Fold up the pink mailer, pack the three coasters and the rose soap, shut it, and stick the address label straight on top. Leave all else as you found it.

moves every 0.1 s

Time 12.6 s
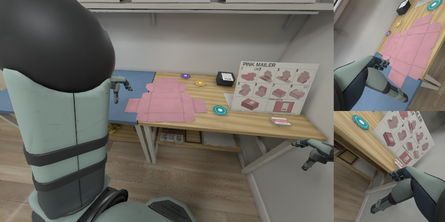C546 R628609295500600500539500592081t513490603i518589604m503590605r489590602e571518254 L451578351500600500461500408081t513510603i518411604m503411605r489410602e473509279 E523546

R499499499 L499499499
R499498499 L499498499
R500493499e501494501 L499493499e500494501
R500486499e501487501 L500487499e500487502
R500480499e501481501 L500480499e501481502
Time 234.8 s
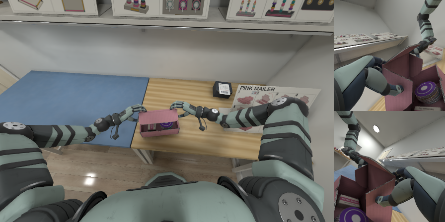C556 R509630337419558508447421532053t513507605i518572605m504572605r490573602e596575301 L466629332577558525454578458053t513493604i517427605m504428605r489427602e389575277 E494555

R501508490511499501500 L501508490511500501500
R501511489514499502500t501500500 L501510489514500502500i501502500
R501513488517500502500 L501513488517500502500t500499500
R501512489515500502500 L502512489515500501500t500496500i500503500m500502500r500503500
R501509491511500501500 L502509492511500501500t500494500i499504500r500506500
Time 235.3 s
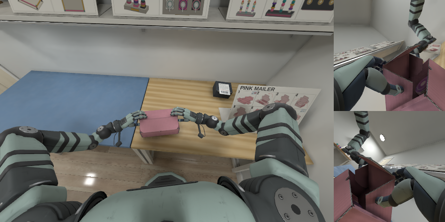C556 R510635333418552522449415511054t512506604i517572605m504572605r490573602e595583301 L466635328575553539452585478053t512494605i518428605m504428605r489428602e390582277 E494555

R500505495506500501500 L501505495506501500500
Lt501494500m500502500r500504500
Ri500499501
R500499499 Li501504500
Lt501494499i501505500m500501500r500501500
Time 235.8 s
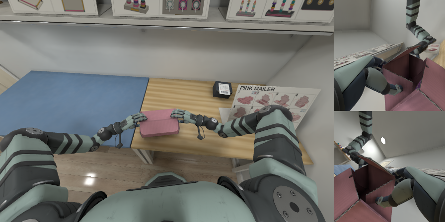C556 R510637332417550525450414506054t512506604i517572606m504572605r490573602e594585301 L466636327576551542452586483050t512492605i517428605m504431605r489433602e390585277 E494555

R500499499t501500500i501501500m500501500r500502500 L500498499t501496500i500504500
R500496501496500499500 L500495501496500500500t500499500i500501500
R501492503492500499500 L498492503492500499500t500501500i500499500m500499500r500499500
R504487507487500499500t502500500i500501499 L494488507487499499500t500502500r500498500
R507484511483500499500 L490485509484499499500i500498500m500498500
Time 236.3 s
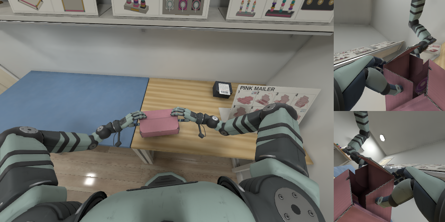C556 R511634333418554519449416515055t512505604i518573606m504573605r489574602e595581301 L465634329576554536453584473051t513493605i517428605m504431605r489433602e389581277 E494555

R513480516483500498500 L487483511485500498500t500502500m500498500r500498500
R517477519485501497500t501500500 L484484512488500499500t500504500i500496500m500496500r500496500
R516471517487505494500t499500500 L482486516489499502500t500508500i500494500m500491500r500491500
R511466512489508491500e515458483 L482490520490498505500t500511500i500491500m500488500r500485500
R505466506492511488500 L486500521494497508500t500512499i500489500m500487500r500487500
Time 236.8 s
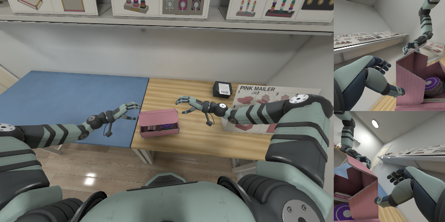C556 R518621341424564508444427540056t514505604i518574605m504573605r489574602e602564295 L457627336575562524452575454067t512501605i517421605m504422605r489424602e386571274 E494555

R500468502494512487500 L491510520498497512500t500511498m500488500r500489500
R497471500495512486500 L494515520500496514500t500506499i500494499r500493500
R494472499495511486500 L495516521500496514500m500496500r500494500
R490475497496511486500 L496517521500496513500
R483479495496512486500 L496517520500496514500e512497513
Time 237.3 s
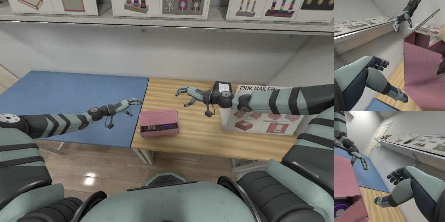C556 R516608342444582515438447558056t513505604i518574605m504573605r490574602e602541286 L453635348557578526440562449081t512510603i517411604m503410605r489410602e391567280 E494555

R472485492496512486500 L497518520500496514500e512499512
R461492488495512486500 L499520519501497514500e516501516
R453498484496512486500 L503527514500497511500e518508518
R448502482496512486500 L508533510500498508500e518517516
R446503482496511486500 L512533503
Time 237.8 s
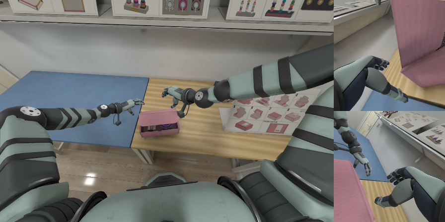C556 R500605337468593518441465573056t513505604i518574605m504573605r490574602e571518287 L453647356539587528431548446081t512510603i517411604m503410605r489410602e399570287 E494555

R447503482495511486500 L515530497501500502500
R456503484496510489500 L516520493
R469502488497508492500 L516511492
R486501493 L511504494
R497500498 L506501497
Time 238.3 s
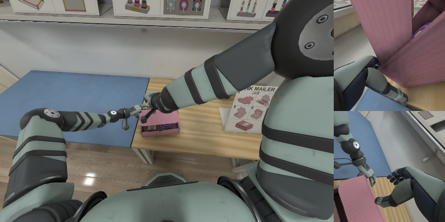C556 R479607330490598515449482584056t513505604i518574605m504573605r490574602e537511279 L461658355537588529430547446081t512510603i517411604m503410605r489410602e404576291 E494555

R502500500500500500500
hold
hold
hold
L500499499
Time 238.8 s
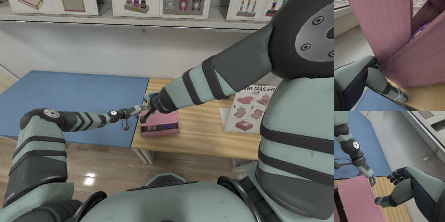C556 R479607330490598515449482584056t513505604i518574605m504573605r490574602e536511279 L461659355537588529430547446081t512510603i517411604m503410605r489410602e404576291 E494555

L500498499
hold
hold
hold
R501512492 L502499494500499500500
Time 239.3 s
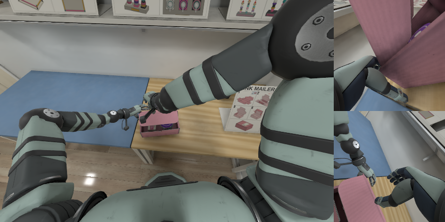C556 R479607330490598515449482584056t513505604i518574605m504573605r490574602e536511279 L460658354537588529430547446081t512510603i517411604m503410605r489410602e403576290 E494555

R502524486 L503499490
R502527487500499500500 L503499489500499500500
R502524493 L503499491
R502523496503500502500 L503500494i501500500
R503522497505500503500e489519518 L502500497
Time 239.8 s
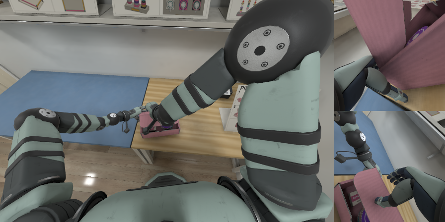C556 R479621325489598518448479583056t513505604i518574605m504573605r490574602e529516283 L461658351537588530431547445081t512510603i517411604m503410605r489410602e402575290 E494555

R503521497507500504500e494523523
R503519500508501505500t499500500e496526526
R502518502509500505500e496528526
R502515505510500506500e497530525 Li502500500
R502512507511500506500t498501500e500531524
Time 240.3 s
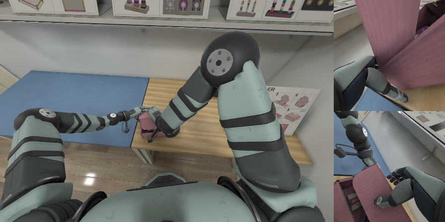C556 R479629327480593531451463579058t514503604i518574605m504573605r490574602e527528295 L461658351537588529431547445081t512511603i517411604m503410605r489410602e402575290 E494555

R503511508511500506500e503533524
R503514504511501506500t497503500e504541527
R504519499510501505500e503550527 Li501500500
R502521495507500504500t496504500e505550523
R502520494e504539515
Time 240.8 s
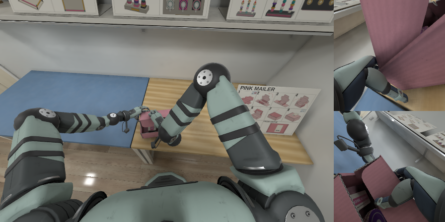C556 R480636328472586543455448573057t513504604i518574605m504573605r490574602e529549308 L461658351537588529431547445081t512511603i518411604m503410605r489410602e402575290 E494555

R501515496497500498500t498504501e486503496
R500511498491501494500e476472481
R499507500487501492500e483463479
R498507501485500491500i500496501e501472488
R498505501486499492500t500506500i500494501m500498500r500497500e509482495
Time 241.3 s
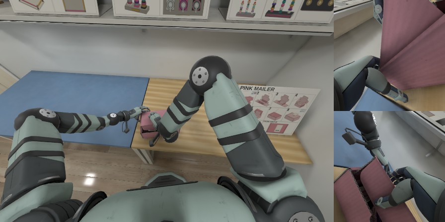C556 R479642327482594528451466580061t512502605i518576605m503575605r490574602e525542304 L461658351537588529431547445081t512511603i518411604m503410605r489410602e402575290 E494555

R500503498489499493500t501508500i500494501m500496500r500494500
R507501489490499494500
R512500481490499494500
R511502482489500493500t498506500i500493500
R506505490489500493500t499507500m500495500
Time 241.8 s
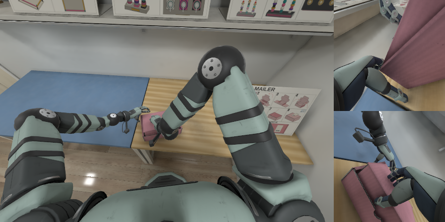C556 R483643321491599514448483584060t514504605i518576605m503577605r490569602e528536301 L461659350537588529431547445081t512511603i518412605m503410605r489410602e402575289 E494555

R502508496488500493500 Li499498500
R501509498488500493500t499510500i500492500m500494500
R501509499491499494500t499510500i500492500
R502509499494499496500t499512500i500492500m500493500
R502507499496500498500t500506500m500495500r500497500
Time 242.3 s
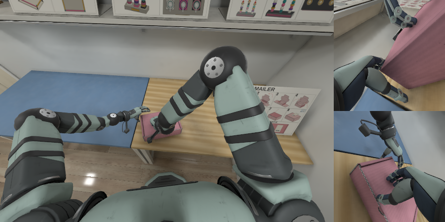C556 R483647320500600499447501585045t513512605i518567605m503572605r490569602e529537302 L461658351537588529431547445081t512511603i518411604m503410605r489410602e402575290 E494555

R501505499t500495499i500504500m500499500r500504500
R502505498t500492499i500507500m500501500r500506500
R502505498t500491499
Rt500491500i500506500m500502501
Rt500496500i500506500m500502501
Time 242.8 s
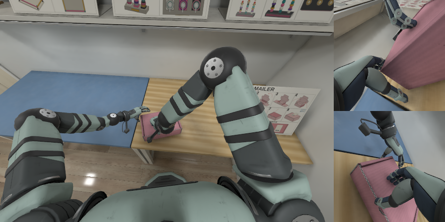C556 R483647321500600498447501585055t513504604i518570605m503573604r490574602e529538303 L461658351537588530431547445081t512511603i518411604m503410605r489410602e402575290 E494555

Rt500501500i500506500
Ri500507500
Rm500502502 L501500501
Ri500508500 L502501501
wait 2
Ri500499500
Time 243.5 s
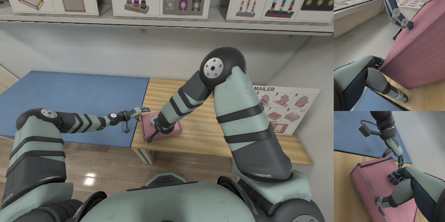C556 R483647321500600499447501585058t513505604i518578605m503572605r490574602e529538303 L461659351537588529431547445081t512511603i518411604m503410605r489410602e402575290 E494555

Ri500496500
R502500498t500506500m500497501r500496500 L498491500t500497501i500501501m500504500r500504500
R502492498t500507501i500494501m500495501r500495500 L493477502t500494502i500505502m500507500r500507500
R502482499i500494500m500495500r500495500 L488463503500499499500t500491501i500508501m500510500r500510500
R502472499t500505500m500495499r500495500 L485453504501498498500t500490501i500510501m500511500r500510500
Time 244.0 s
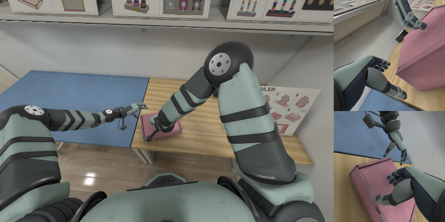C556 R483644320501600498447503585047t513510605i518572606m503568606r490570602e531534301 L459651352537588530432547444077t513505605i518415606m504417605r489416602e400568287 E494555

R507470500501497501500t500504500i500496500m500495500r500495500 L486454505503495495500t500490500i500510500m500511500r500511500
R513473502502493502500i500495500m500495500r500495500 L490463508505491491500t500490500i500510500m500511500r500511500
R520482505502491502500t500504500i500495500m500495500r500495500 L495475510507489489500t500491500i500510500m500510500r500510500
R522490507503490503500t500504500i500495500m500495500r500495500 L498483512508488488500t500492500i500505500m500505500r500504500
R523496508503490503500t500504500i500495500m500495500r500495500 L499488511507488488500t500498500i500504500m500504500r500503500
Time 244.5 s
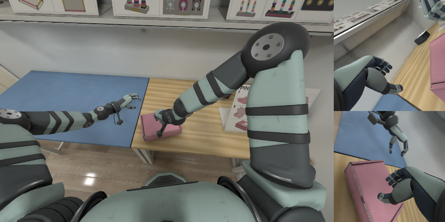C556 R491633323497600502436497577034t513516605i518564605m503561605r490562602e546527299 L453633358545577546452564440047t513490605i517430606m504432606r489431602e393565281 E494555

R523498506503490503500t500504500i500495500m500495500r500495500 L500489510507488488500t500498500i500503500
R523498506503489503500t500504500i500495500m500495500r500495500 L500489509508488488500t500501500i500501500m500501500
R523498505503489504500t500504500i500495500m500495500r500495500e548514503 L501490509508488488500t500494499i500503499m500502499
R523498506503489504500t500504500i500495500m500495500r500495500e547515500 L501491509508488488500t500499500i500501500m500500499
R524499507503489503500t500505500i500495500m500495500r500495500e543514497 L502491510508488488500t500497500i500503500m500501500
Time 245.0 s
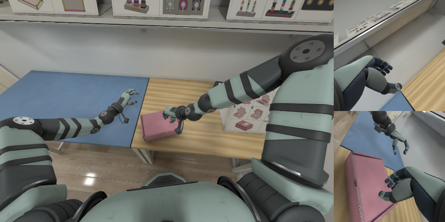C556 R501632326491599505424490564022t513521605i518557605m503554605r490555602e569531301 L453627363548561563478578441041t513487605i517433605m504434605r489432602e393575282 E494555

R523498507504489503500t500505500i500495500m500495500r500495500 L502491510508488488500t500501500i500500501m500499500
R522498506504490503500t500505500i500495500m500495500r500495500 L501491510508487488500
R520498505503491503500t499505500i500495500m500495500r500495500 L501491509508487488500i500499500
R517498505502492502500t499505500i500495500m500495500r500495500 L501491509508488488500
R512499503501494501500t500505500i500495500m500495500r500495500 L501494507506491490500
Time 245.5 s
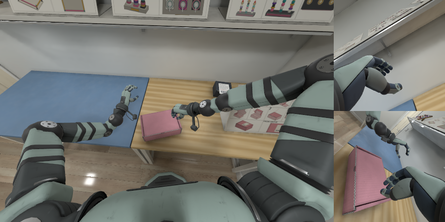C556 R511631330485598509414482549006t512529605i518549606m503546605r490547602e585537297 L453622370542539582511587452042t513488605i517433606m504433605r489432602e398587285 E494555

Rt500505500i500494500m500495500r500495500 L501497503
Rt500505500i500494500r500496500
Rt500505500i500494500
Rt500503499i500498499m500499499
Rt501508497i499495498m500498499
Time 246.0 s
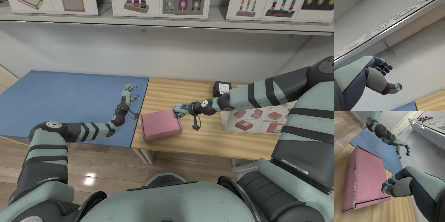C556 R512631330485598508414482548000t512534605i518542605m503542605r490542602e587537296 L453622371542537583515587454042t513488605i517433606m504433605r489432602e400589286 E494555

Rt501511496i499493497m500497498
Rt501508498i500497499m500498500 L500499498
Rt501505499m500499500
Ri500499500
Rt501503499i501500500m500500499
Ri500500499
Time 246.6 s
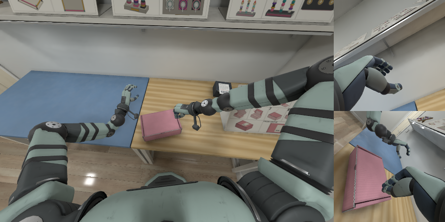C556 R512631330485598508414482548000t512534605i518542605m503541605r490542602e587537296 L453621370542537583514587454042t513488605i517433606m504433605r489432602e400589286 E494555

hold
Rt501504499
hold
Rt501505498
hold
Rt501504498
Rt501505498m500499500 B500499499
B502495492
B506486479
R503500500t501504499 B509475464
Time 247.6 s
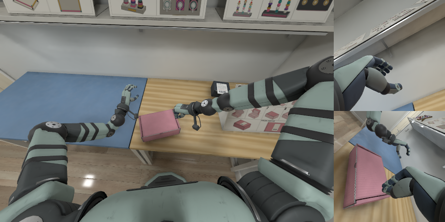C555 R513631331485599509414483548000t512534604i518541605m503541605r490542602e589537297 L453621371542537583515587454042t513488605i517433606m504433605r489432602e402589287 E494555

L506499501 B512465449
B515457438
B517452431
B517448426
B517449425
